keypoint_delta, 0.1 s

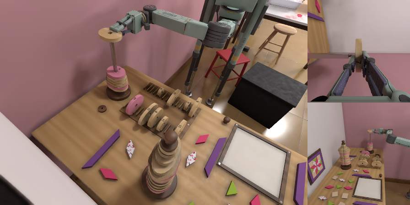R -141 358 701, -58 0 -82, 0 -100 0, 15. Base. Camera 695, 4 76 65, 100 -6 0

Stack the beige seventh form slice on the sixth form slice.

R499511501501493499501507500 B500500500
